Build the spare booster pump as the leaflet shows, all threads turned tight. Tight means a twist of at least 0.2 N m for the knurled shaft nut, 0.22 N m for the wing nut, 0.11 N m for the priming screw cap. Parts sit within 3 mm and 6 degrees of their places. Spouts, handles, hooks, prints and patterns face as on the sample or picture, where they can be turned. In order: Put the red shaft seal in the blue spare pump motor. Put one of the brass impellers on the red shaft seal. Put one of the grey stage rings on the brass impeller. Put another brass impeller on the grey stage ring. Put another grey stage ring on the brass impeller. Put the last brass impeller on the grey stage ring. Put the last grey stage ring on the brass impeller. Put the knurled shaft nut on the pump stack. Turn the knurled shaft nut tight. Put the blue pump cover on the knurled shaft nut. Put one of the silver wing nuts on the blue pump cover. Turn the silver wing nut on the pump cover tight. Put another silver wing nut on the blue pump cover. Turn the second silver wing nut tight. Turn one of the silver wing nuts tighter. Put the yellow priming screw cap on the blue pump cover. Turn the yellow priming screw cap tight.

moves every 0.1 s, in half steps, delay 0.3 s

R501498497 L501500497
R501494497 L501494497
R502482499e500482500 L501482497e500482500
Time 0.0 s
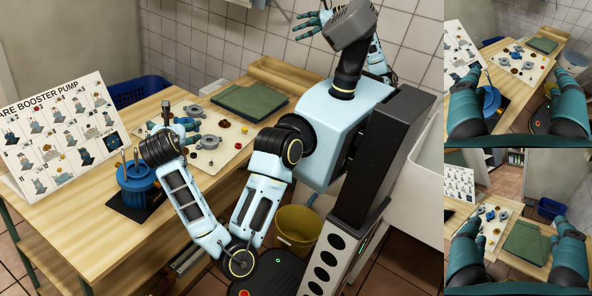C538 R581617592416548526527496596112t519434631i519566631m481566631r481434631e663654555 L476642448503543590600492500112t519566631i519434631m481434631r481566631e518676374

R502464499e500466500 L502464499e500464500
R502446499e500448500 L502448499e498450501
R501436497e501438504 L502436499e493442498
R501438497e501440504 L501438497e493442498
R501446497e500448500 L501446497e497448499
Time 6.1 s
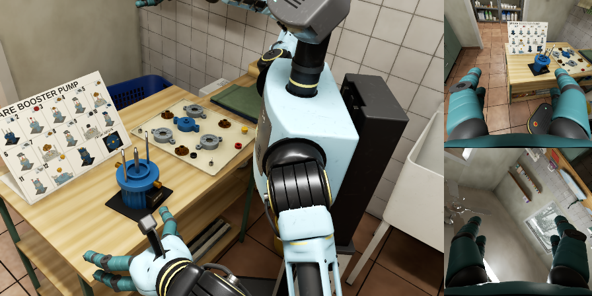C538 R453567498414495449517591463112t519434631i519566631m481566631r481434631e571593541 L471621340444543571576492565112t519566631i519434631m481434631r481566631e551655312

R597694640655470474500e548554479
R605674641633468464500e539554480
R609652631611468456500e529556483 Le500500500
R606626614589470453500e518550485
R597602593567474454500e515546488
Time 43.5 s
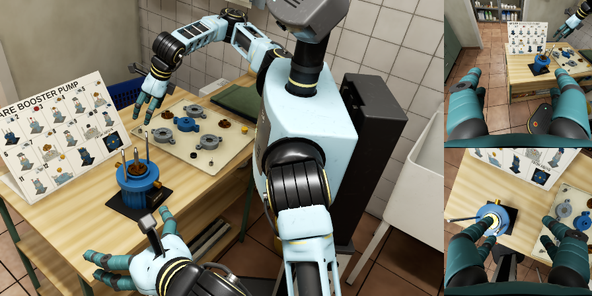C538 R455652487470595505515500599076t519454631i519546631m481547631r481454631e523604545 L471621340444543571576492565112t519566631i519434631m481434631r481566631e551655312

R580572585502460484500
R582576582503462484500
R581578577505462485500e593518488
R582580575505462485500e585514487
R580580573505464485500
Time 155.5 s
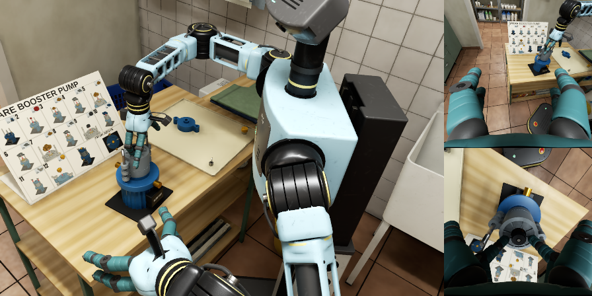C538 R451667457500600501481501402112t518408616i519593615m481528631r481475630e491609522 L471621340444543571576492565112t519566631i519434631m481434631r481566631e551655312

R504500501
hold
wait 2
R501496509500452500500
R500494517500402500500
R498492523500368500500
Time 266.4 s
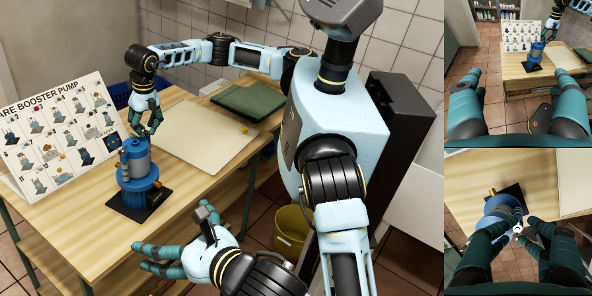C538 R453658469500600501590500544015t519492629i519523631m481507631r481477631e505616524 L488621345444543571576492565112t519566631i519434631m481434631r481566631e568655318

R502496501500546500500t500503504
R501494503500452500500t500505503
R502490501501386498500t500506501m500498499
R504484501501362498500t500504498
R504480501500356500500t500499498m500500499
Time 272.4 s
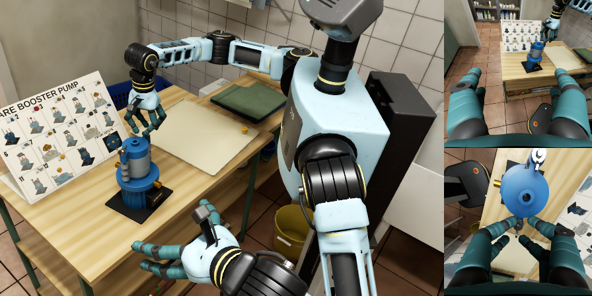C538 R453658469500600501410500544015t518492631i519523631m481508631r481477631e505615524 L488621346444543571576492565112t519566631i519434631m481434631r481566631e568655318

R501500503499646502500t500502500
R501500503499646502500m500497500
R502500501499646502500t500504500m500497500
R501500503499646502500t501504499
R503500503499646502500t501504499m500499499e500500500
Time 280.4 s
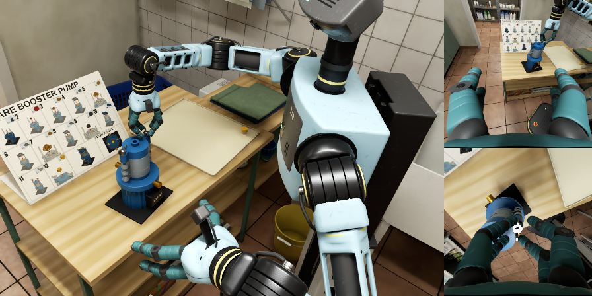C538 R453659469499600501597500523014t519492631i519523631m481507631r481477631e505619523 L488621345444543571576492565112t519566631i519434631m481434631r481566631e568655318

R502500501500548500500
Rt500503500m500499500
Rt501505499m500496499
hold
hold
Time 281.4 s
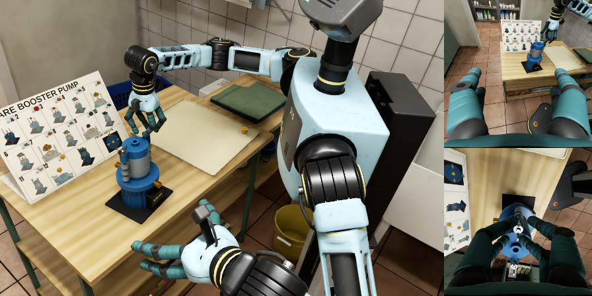C538 R453659470500600501594500467013t518493631i519523631m481508631r481477631e505620523 L488621346444543571576492565112t519566631i519434631m481434631r481566631e568655318

R502480501500356500500
R502478501501354498500
R501484503501354498500
R501492503501354498500
R501496503500354500500m500500499
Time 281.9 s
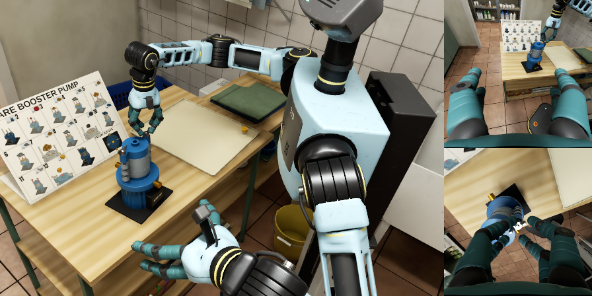C538 R453655469500600501575500566015t518492631i519523631m481508632r481477631e505617523 L488621346444543571576492565112t519566631i519434631m481434631r481566631e568655318

R504498501500354500500
R504500501500354500500
R504500501501356498500
R501500503501356498500
R501500503501354498500
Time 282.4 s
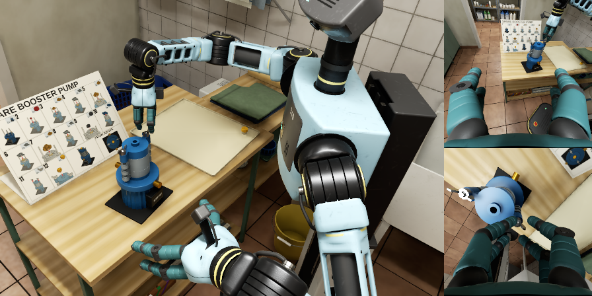C538 R453654469499600501473499596015t518492631i519523631m481508631r481477631e505615524 L488621346444543571576492565112t519566631i519434631m481434631r481566631e568655318

R502508501498354499500
R502516501498370499500
R504522501500452500500
R501522503500546500500
R501516503500612500500
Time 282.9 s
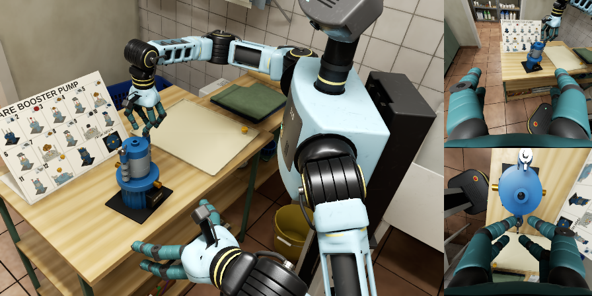C538 R453656469500600500402500520015t518492631i519523631m481508631r481477631e505615524 L488621346444543571576492565112t519566631i519434631m481434631r481566631e568655318

R502508501499636502500
R504502501499640502500
R504500501499642502500t501502499m500499500
R501500503499642502500t501503499m500497501
R501500503499642502500t501504499
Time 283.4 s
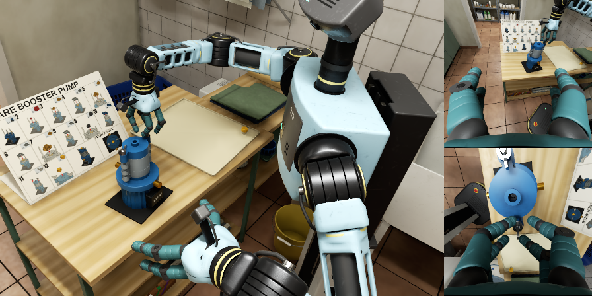C538 R453659469500600501436499577016t518491631i519523631m481509631r481477631e505617524 L488621346444543571576492565112t519566631i519434631m481434631r481566631e568655318

R501500503500642500500t500505498m500496500
R501500503500642500500t500505498
R501500503499642502500t499504498m500500499
R501498503499642502500t499503499m500503499
R503498503499642502500t499501500m500505499
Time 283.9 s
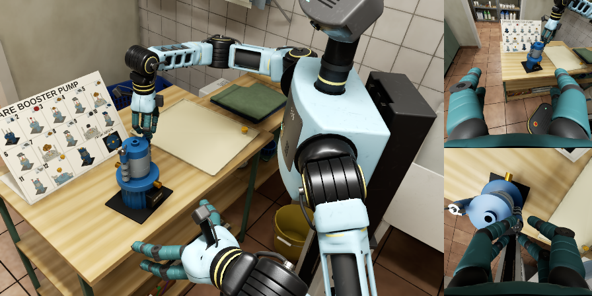C538 R453659469500600501538499592013t519493631i519523631m481506632r481477631e505618523 L488621345444543571576492565112t519566631i519434631m481434631r481566631e568655318

R503498503500642500500t499499501m500503499
R504498501500642500500t500498501m500501500
R504498501499626502500m500499500e499490502
R504498501500544500500t502500500
R503494503500452500500t502502499m500497501
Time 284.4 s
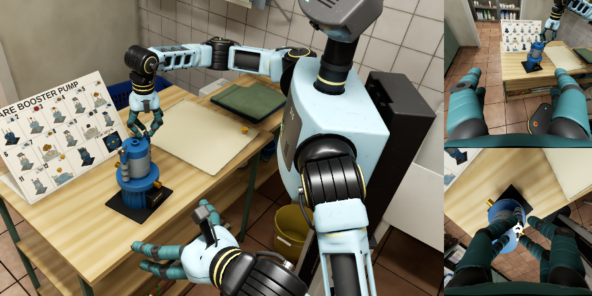C538 R453659469500600501600500499016t518491632i519523631m481510631r481477631e505620523 L488621346444543571576492565112t519566631i519434631m481434631r481566631e568655318

R503490503500386500500t502504498m500496501
R502484501500362500500t501503498m500498500
R502480501501356498500t499500500m500500499
R502478501501354498500m500501500
R504484501500354500500m500501500
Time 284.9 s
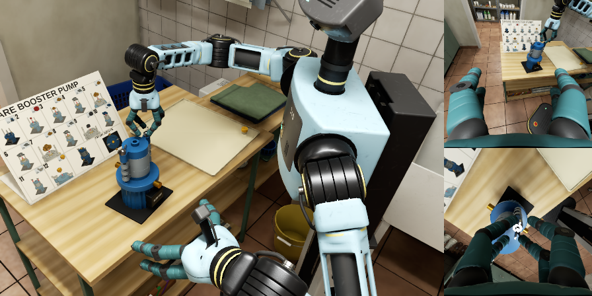C538 R453657469499600501593500536013t520493630i519523631m481507632r481477631e505617524 L488621346444543571576492565112t519566631i519434631m481434631r481566631e568655318

R504492501500354500500
R503496503500356500500
R501498503500354500500
R501498503501354498500
R502500501501354498500
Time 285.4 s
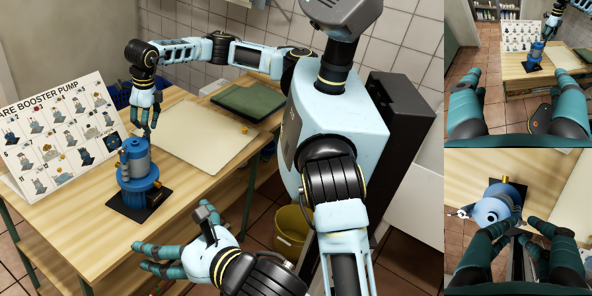C538 R453654469499600501498499600014t519492631i519523631m481508631r481477631e505615524 L488621346444543571576492565112t519566631i519434631m481434631r481566631e568655318

R502500501501354498500
R502502501500356500500
R503508503500356500500
R503516503500370500500
R502520501500452500500
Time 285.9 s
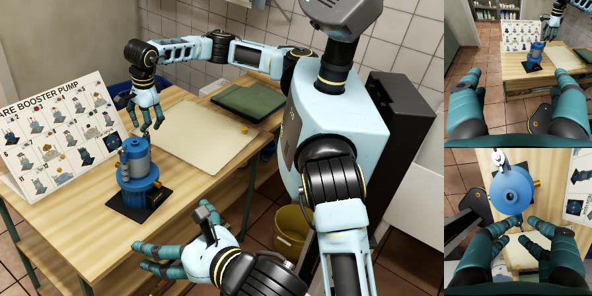C538 R453654469500600501414499551014t519492631i519523631m481508631r481477631e505614524 L488621346444543571576492565112t519566631i519434631m481434631r481566631e568655318

R502520501498538499500
R502514501498562499500
R502506501500540500500
hold
Rm500498499
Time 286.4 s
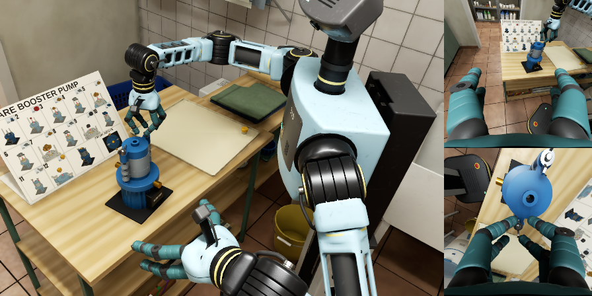C538 R453658469500600500404500529015t519492631i519523631m481509631r481477631e505615524 L488621346444543571576492565112t519566631i519434631m481434631r481566631e568655318

Rm500497499
Ri500495500m500499500r500505500
R504502501
Ri500495500r500505500
Ri500495500r500505500
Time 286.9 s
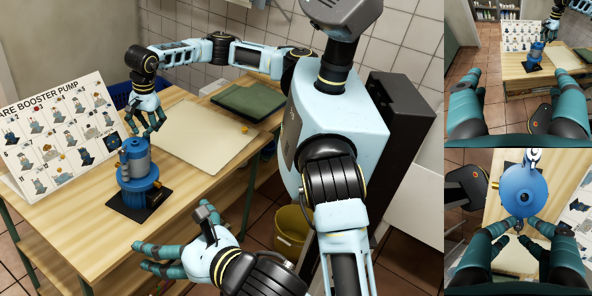C538 R453658469500600501405499532014t519492631i519522631m481509631r481478631e505615524 L488621346444543571576492565112t519566631i519434631m481434631r481566631e568655318

R501500503i500495500r500505500
Ri500495500r500505500
R502500501500506500500i500495500r500505500
R502500501500534500500i500495500r500505500
R502500501500560500500i500495500r500505500
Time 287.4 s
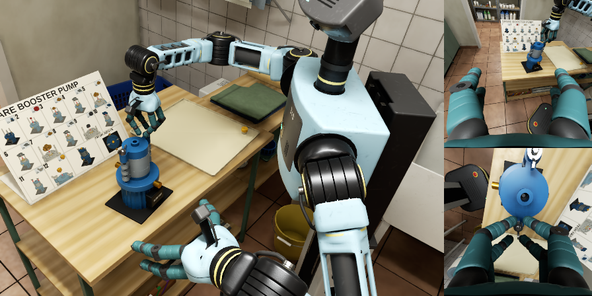C538 R453659469500600501405499532005t519492631i519513631m481509632r481486631e505615524 L488621346444543571576492565112t519566631i519434631m481434631r481566631e568655318

R501500503499554502500i500495500r500505500
Ri500495500r500505500
Ri500499500m500497499r500501500
Rt500512494i500485492m500482491r500515492
Rt500522487i500471480m500468479r500529480
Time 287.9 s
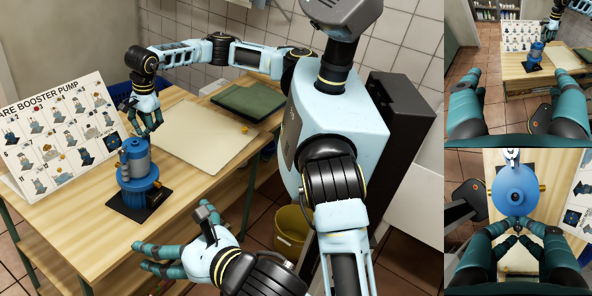C538 R453659469499600501418499558001t519491632i519508631m481509632r481492631e505616524 L488621346444543571576492565112t519566631i519434631m481434631r481566631e568655318

Rt500528481i500463470m500461469r500537470
R502498501t500527482r500536471
R502498501500512500500t500526483m500463471r500535472
R502498501500530500500
R502498501498534499500
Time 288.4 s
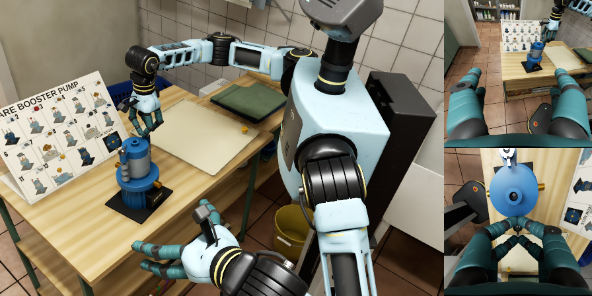C538 R453659470499600501419499558000t519493630i519506630m481506630r481494630e505616524 L488621346444543571576492565112t519566631i519434631m481434631r481566631e568655318

R502498501498524499500
hold
hold
Rt499524486i500467475m500467476r500532476
Rt499526484i500464471m500464472r500535472
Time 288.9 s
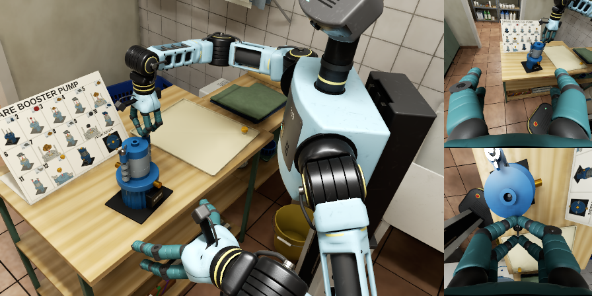C538 R453659470500600500430500571000t519493630i519506630m481505630r481494630e505616524 L488621346444543571576492565112t519566631i519434631m481434631r481566631e568655318

R502498501499518502500
R502498501499548502500t499521488i500469478m500470479r500529479
R502498501499572502500i500470478
R502498501500586500500i500471480m500471481r500528481
R502498501500572500500t499520489
R501498503500544500500t500523487i500468477m500468477r500531478
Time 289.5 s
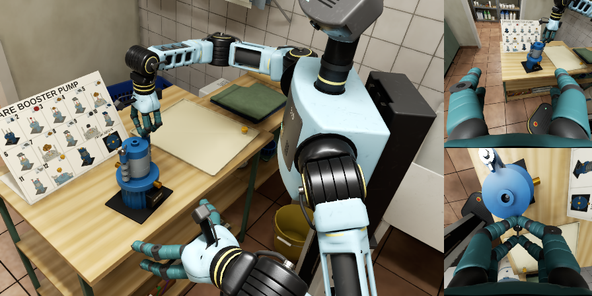C538 R453659470500600500443499582000t519493630i519506630m481506630r481494630e505616524 L488621346444543571576492565112t519566631i519434631m481434631r481566631e568655318

R501498503t500525485i500465473m500465473r500534474
Rt500526483i500464471m500464471r500535472
Rt499526483
hold
R501498503499516502500
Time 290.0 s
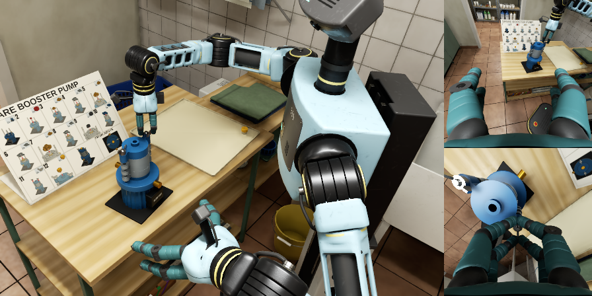C538 R453659469500600501479499598000t519493630i519506630m481506630r481494630e505617524 L488621345444543571576492565112t519566631i519434631m481434631r481566631e568655318

R501498503499546502500
R501498503499572502500e501496503
R501498503500586500500
R501498503500574500500
R501498503500546500500
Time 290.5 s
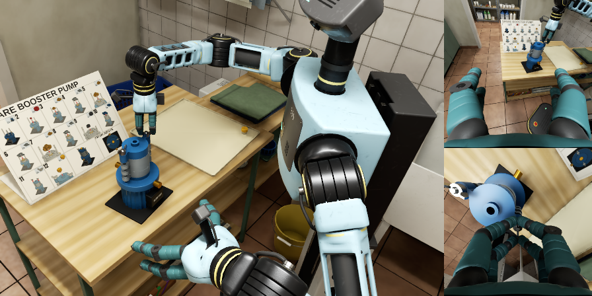C538 R454659469500600501501499600000t519493630i519506630m481506630r481494630e505617524 L488621345444543571576492565112t519566631i519434631m481434631r481566631e568655318

hold
hold
hold
hold
R502498505499534502500
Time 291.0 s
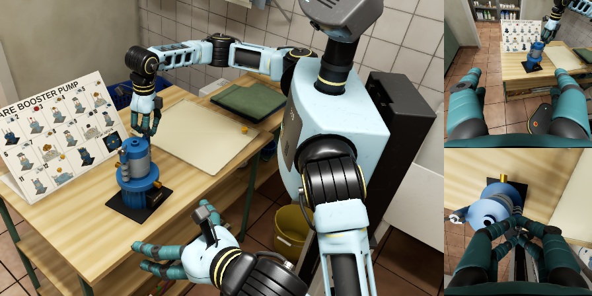C538 R454659469500600501534499594000t519493630i519506630m481506630r481494630e505617524 L488621345444543571576492565112t519566631i519434631m481434631r481566631e568655318

R503498503499564502500
R503498503499558502500
R502498505500532500500
hold
hold
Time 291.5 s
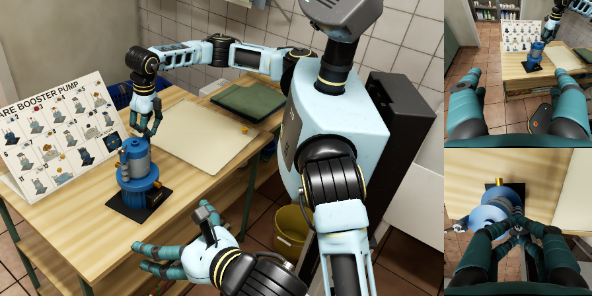C538 R453659469500600500557500582000t519493630i519506630m481506630r481495630e505617524 L488621345444543571576492565112t519566631i519434631m481434631r481566631e568655318

hold
R502498505499520502500
R503498503499536502500
R503496503502534501500
hold
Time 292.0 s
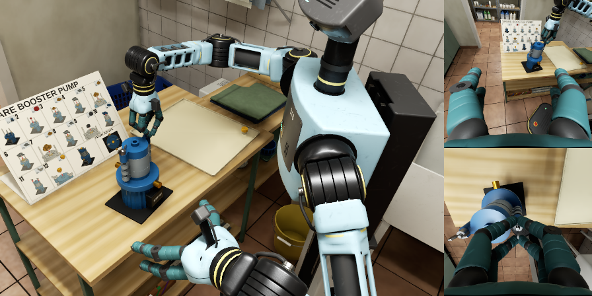C538 R453659469500600500563500577000t519493630i519505630m481506630r481495630e505617524 L488621345444543571576492565112t519566631i519434631m481434631r481566631e568655318

hold
R502498505499502502500
hold
hold
R503498503500520500500
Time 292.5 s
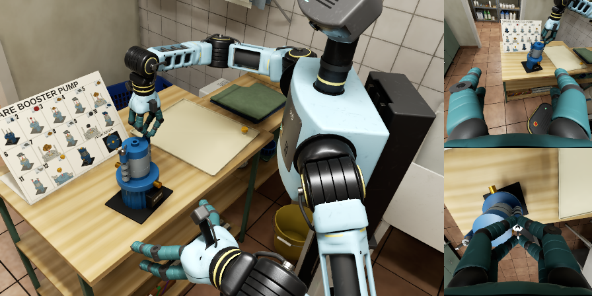C538 R453659469500600501574499567000t519493630i519505630m481506630r481495630e505617524 L488621345444543571576492565112t519566631i519434631m481434631r481566631e568655318

R503498503500536500500
R503496503500534500500
hold
hold
hold
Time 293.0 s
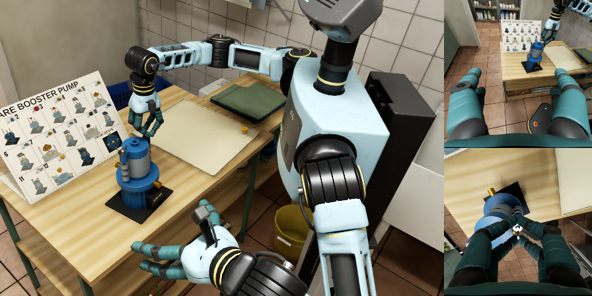C538 R453659469500600500583500556000t519492630i519505630m481506630r481495630e505618524 L488621345444543571576492565112t519566631i519434631m481434631r481566631e568655318

hold
R503498503501514503500
R503498503501526503500
R503496503500524500500
hold
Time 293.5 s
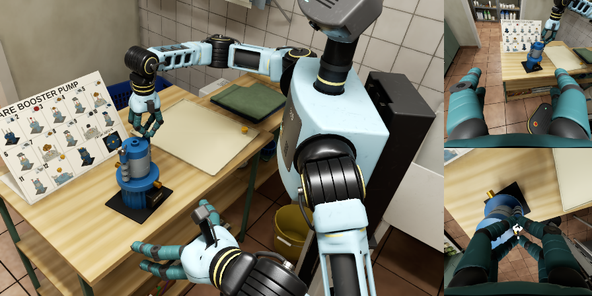C538 R453659469500600501587500550000t519492630i519505630m481506630r481495630e505618524 L488621345444543571576492565112t519566631i519434631m481434631r481566631e568655318

Ri500465471r501533474
R504498508i500465470m501466473r500532473
hold
R504498508501504503500
R504498506501520503500m500463470
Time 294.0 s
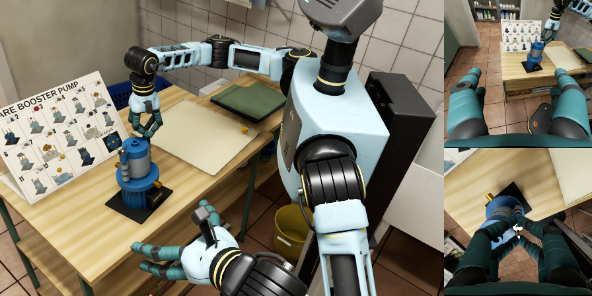C538 R453659468500600500590500543000t519492630i519505630m481505630r481497629e505618523 L488621345444543571576492565112t519566631i519434631m481434631r481566631e568655318

R504498506502534501500
R504498506500532500500
Ri501466472r500532474
hold
hold
hold
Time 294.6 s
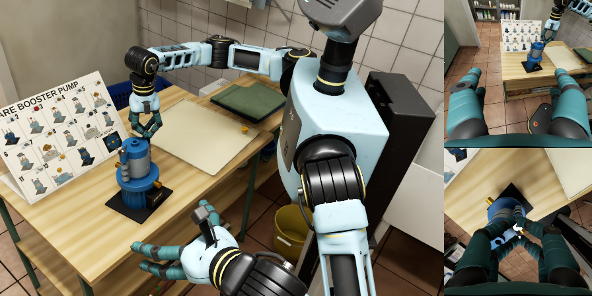C538 R453659468500600500596500527000t518491631i519504629m481506631r481497629e505618524 L488621345444543571576492565112t519566631i519434631m481434631r481566631e568655318

R504498506502514501500
R504498506502526501500
R504498506502524501500i500467473
hold
hold
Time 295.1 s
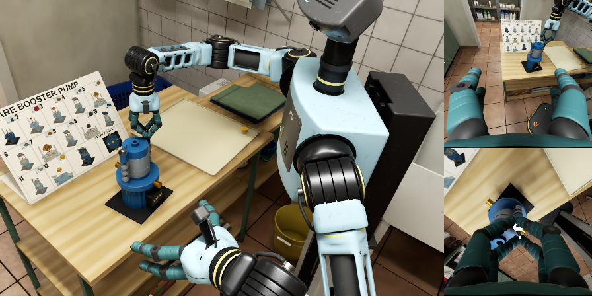C538 R453659468499600500598501521000t518490631i519503629m481506631r481497629e505618524 L488621345444543571576492565112t519566631i519434631m481434631r481566631e568655318

hold
R506496506t500523488i500474482m500469479r500525482
Rt500508497i500490495m500489495r500509495
Rt500499500i500501500m500501500r500499500
R506496506t500497500i500503500m500503500r500497500
R504494506t500497499i500505500m500504499r500495500
R502492505t500496499i500510501m500508500r500490501
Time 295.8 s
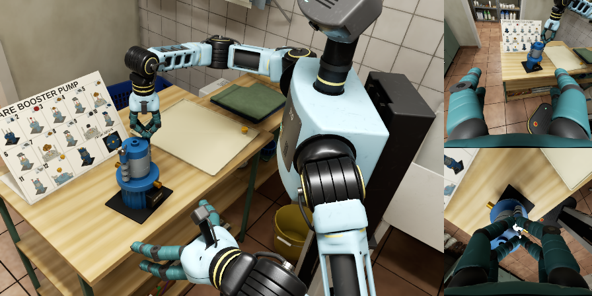C538 R453659468499600500599501515000t518489631i519504630m481508631r481497629e505618524 L488621345444543571576492565112t519566631i519434631m481434631r481566631e568655318

R501484503t500497499i500509501m500508500r500490502
R502478501m500504500
R502470501t500501500i500504501e496478499
R502466501e497468501
R504474501e496472499
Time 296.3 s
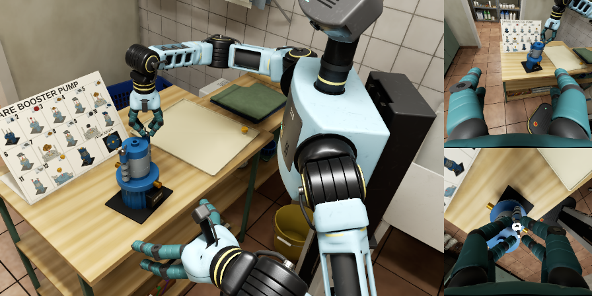C538 R453657469499600501599501514015t518482631i519513630m481516631r481486630e505617523 L488621346444543571576492565112t519566631i519434631m481434631r481566631e568655318

hold
hold
hold
hold
R488494479498516499500
